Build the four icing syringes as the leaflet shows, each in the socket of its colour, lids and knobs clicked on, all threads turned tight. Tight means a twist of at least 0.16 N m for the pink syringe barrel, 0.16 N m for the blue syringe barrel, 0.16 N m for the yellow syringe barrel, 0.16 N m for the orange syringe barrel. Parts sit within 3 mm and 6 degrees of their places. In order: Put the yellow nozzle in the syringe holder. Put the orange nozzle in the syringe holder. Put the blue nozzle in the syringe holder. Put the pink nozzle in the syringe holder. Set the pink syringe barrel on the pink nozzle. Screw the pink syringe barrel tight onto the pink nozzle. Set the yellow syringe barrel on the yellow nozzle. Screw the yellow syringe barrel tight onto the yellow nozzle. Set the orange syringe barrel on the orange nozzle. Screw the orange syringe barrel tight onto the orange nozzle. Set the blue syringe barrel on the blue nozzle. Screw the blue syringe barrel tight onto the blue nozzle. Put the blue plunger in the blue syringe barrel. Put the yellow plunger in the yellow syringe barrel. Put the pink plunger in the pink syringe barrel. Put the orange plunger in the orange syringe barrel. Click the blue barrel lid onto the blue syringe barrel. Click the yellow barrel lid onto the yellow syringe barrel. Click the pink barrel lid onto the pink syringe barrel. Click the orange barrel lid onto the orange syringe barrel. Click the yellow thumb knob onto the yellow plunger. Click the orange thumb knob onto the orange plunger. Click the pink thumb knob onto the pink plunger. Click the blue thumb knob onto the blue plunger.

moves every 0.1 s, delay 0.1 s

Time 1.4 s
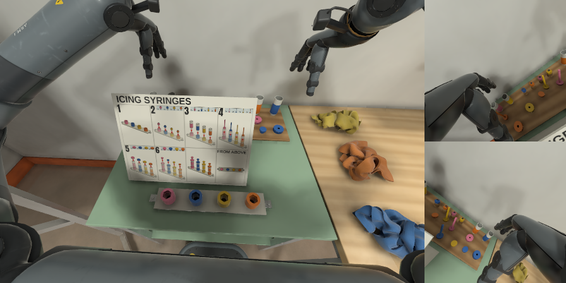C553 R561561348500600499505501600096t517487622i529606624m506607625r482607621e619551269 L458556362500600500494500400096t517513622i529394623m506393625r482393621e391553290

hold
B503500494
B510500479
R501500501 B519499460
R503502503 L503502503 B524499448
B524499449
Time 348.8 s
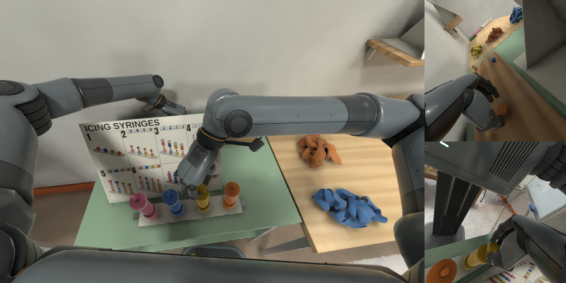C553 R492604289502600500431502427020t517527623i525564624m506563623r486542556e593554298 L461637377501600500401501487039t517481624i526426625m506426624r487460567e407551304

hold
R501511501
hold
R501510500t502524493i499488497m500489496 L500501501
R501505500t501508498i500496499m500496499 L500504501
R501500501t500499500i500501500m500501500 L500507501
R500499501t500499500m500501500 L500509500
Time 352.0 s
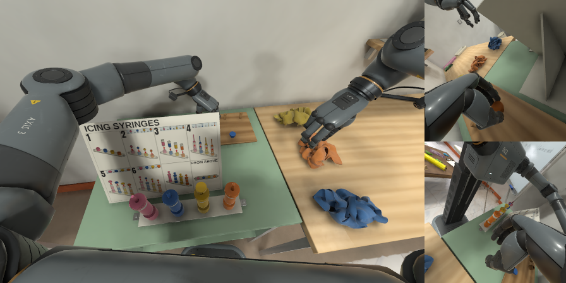C553 R575590316500600498408499462034t517522623i526572624m506572624r487540567e624535248 L499621369500600500409500542021t516474624i525436625m506436625r487459558e433549313

L539481476500525500500t503482495i499511496m500507497r500499499e534496505
L535482472500525500500t502481495i499512496m500508497r500499499
L530482467500526500500t503479494m500508496r500499499
L525481464500526500500i499512496
L520481461500526500500m500508497e514489500
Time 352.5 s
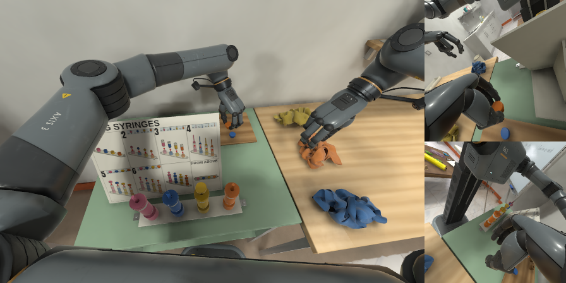C553 R574591316500600498408499462034t517522623i526572624m506572624r487540567e624535248 L520610351500600500443500582020t517474624i525436625m506437624r486457556e447547314

L515481458499526500500e509486498
L509481456499525500500
L504481454499525500500
L499482453499524500500e494487498
L495482452500523500500e493484498
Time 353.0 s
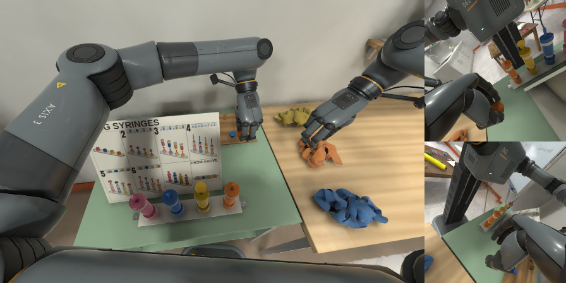C553 R574590316500600498408499462034t517522623i526572624m506572624r487540567e624535248 L524600327501600500488500599020t517474624i525436625m506437625r486457556e448539314

L491482451500522501500e491486498
L489483450499521501500e491489498
L486485452499520500500e491490498
L484488454499518500500e489489497
L484492460499515500500
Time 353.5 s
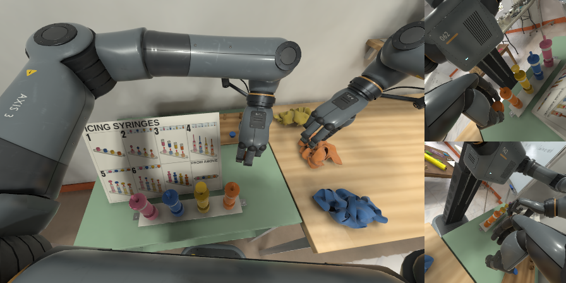C553 R574590316500600498408499462034t517522623i526572624m506572624r487540567e624535248 L517591301500600501527499596020t517474624i525436625m506437625r486457556e443532312

L486497468499512501500
L491503480499507501500
L496508490499503500500
L499508497
L500505499
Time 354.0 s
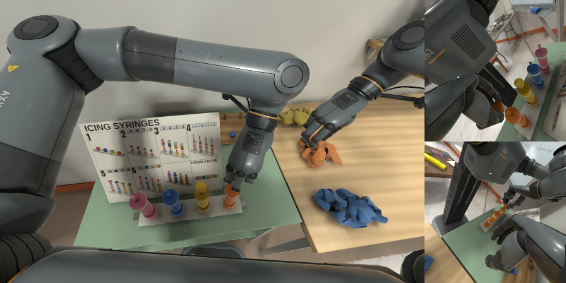C553 R574590316500600498408499462034t517522623i526572624m506572624r487540567e624535248 L513593291500600500539500592020t517474624i525436625m506437625r486457556e441532312

L500502500
hold
hold
L500504499501500501500
L500509498501500502500e505499500
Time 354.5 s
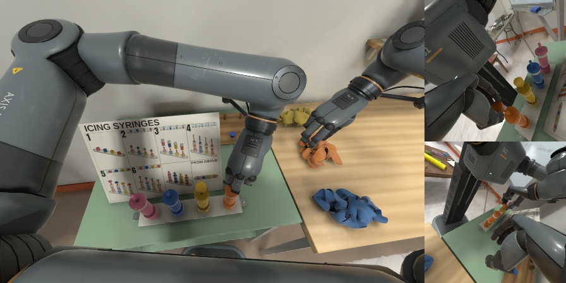C553 R574590316500600498408499462034t517522623i526572624m506572624r487540567e624535248 L513594291499600500539500592020t517474624i525436625m506437625r486457556e441533313

L500512498
L500512499
L499510500
L499507500
L500505500
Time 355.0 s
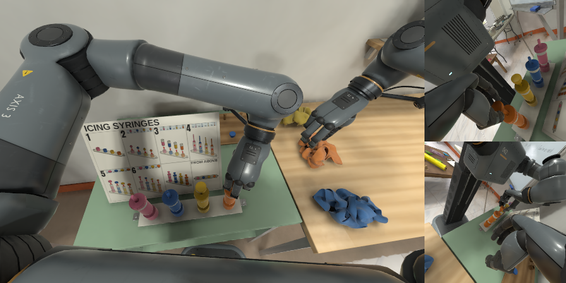C553 R574590316500600498408499462034t517522623i526572624m506572624r487540567e624535248 L513599290498600501539500592020t517474624i525436625m506437625r486457556e442534313

hold
hold
hold
L499499501t503480494i499513496m500507497
L499493501
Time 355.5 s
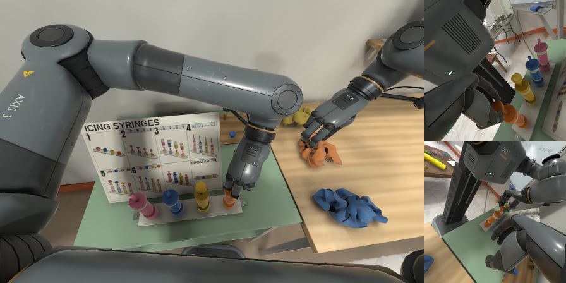C553 R574590316500600498408499462034t517522623i526572624m506572624r487540567e624535248 L513599290498600501539500592020t517474624i525436625m506437625r486457556e442534313

L499489500
L500486500
L500490499
L500494500
hold
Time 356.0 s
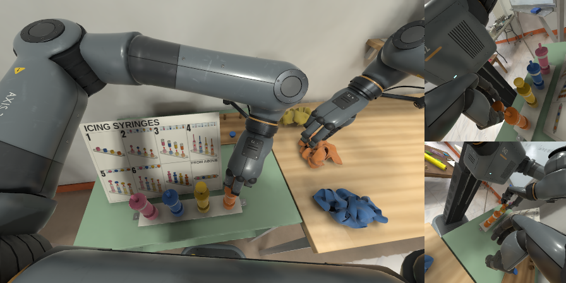C553 R574590316500600498408499462034t517522623i526572624m506572624r487540567e624535248 L513594290498600501539500592020t517474624i525436625m506437625r486457556e442532313

hold
hold
hold
L500504499501500502500e504498500
L500508500501500503500e507498500
L500511500
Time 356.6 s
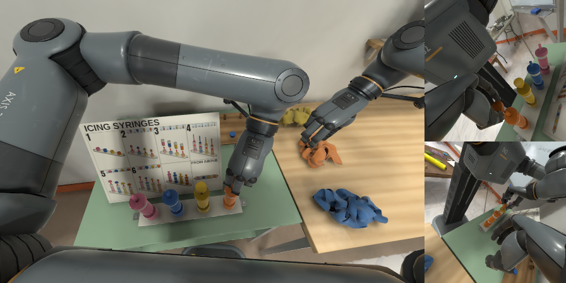C553 R574590316500600498408499462034t517522623i526572624m506572624r487540567e624535248 L513595290496600501539500592020t517474624i525436625m506437625r486457556e443532312

L500511500
L499509500
L499507500
L500505500
hold
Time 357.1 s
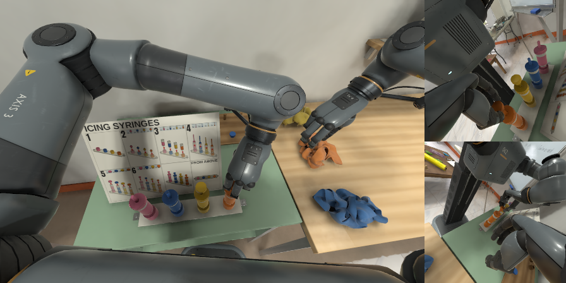C553 R574590316500600498408499462034t517522623i526572624m506572624r487540567e624535248 L513600291495600501539501592020t517474624i525436625m506437625r486457556e444534313

hold
hold
hold
L500503500t503471490i499518493m500510496
L500506500t504468488i498520492m500512495
L500508499t504468488m500513495
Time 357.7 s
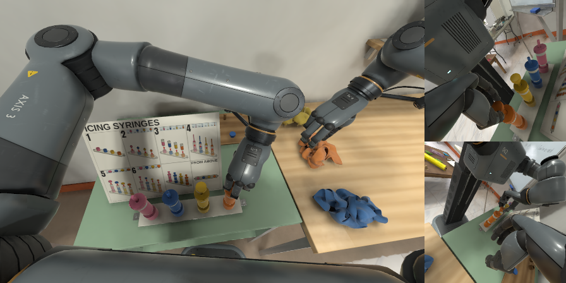C553 R574590316500600498408499462034t517522623i526572624m506572624r487540567e624535248 L513601291495600501539500592020t516473624i525437625m506437624r486457556e444535313

L500508499i498520492
L499510500
L499512501
Lt504467487i499518494m500515493
L499511501
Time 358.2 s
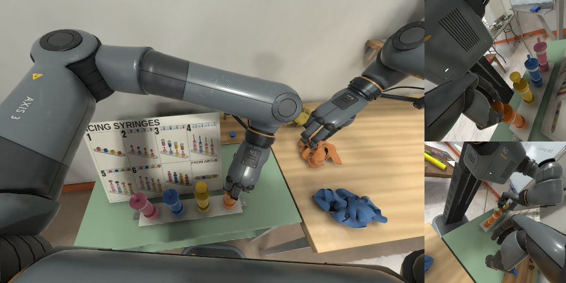C553 R574590316500600499408500462034t517522623i526572624m506572624r487540567e624535249 L513602291496600502539500592020t516473623i525437624m506438624r486457556e444536314

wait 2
R497503505500501500500t500497500i500503500m500503500 L499505501t502482495i499509497m500507497
R492507510500502500500 L500500501t500500501i500501500m500501500e501496499
R486512517499504500500 L500500502t500501500i500499500m500499500
R480517523500505500500 L500499501t500501500i500498500m500499500
R472523529500507500500e494516530 L499494500t500501499i500498500m500498500
